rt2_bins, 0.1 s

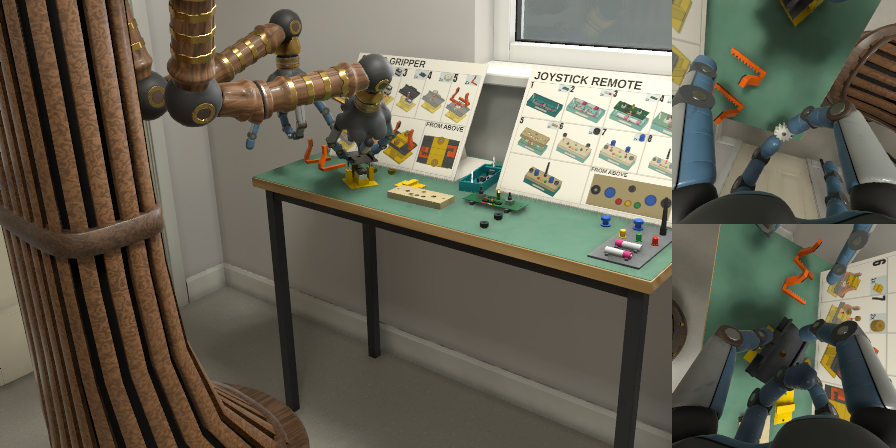R 621 28 87, 29 55 -78, 89 -46 1, 64, tips 0 -36 182, 42 0 179, -1 48 182, 26 0 114. L 573 215 100, -2 0 -100, -33 -95 1, 21, tips 0 20 162, 121 0 175, 0 -20 162, -116 0 177. Base. Camera -637 -1315 629, 61 70 -37, 74 -67 -6

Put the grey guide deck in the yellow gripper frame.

0 128 128 126 128 128 128 191 128 128 128 128 128 128 128 128 128 128 128 128 128 128 128 128 128 128 247 128 128 128 128 128 128 128 128 128 128 128 128 128 128 128
